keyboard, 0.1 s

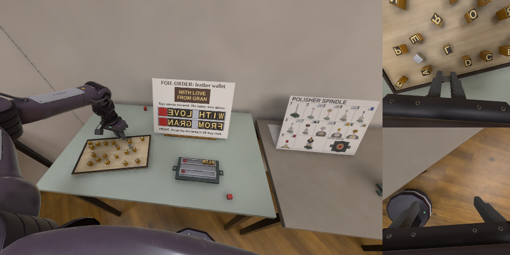R 660 568 -40, 0 100 0, 83 0 -56, 110. L -373 605 461, 0 100 0, -97 0 26, 16. Base. Head 11 49. Camera 655, 0 75 66, 100 0 0

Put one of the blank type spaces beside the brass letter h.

L> d1 r11 x16
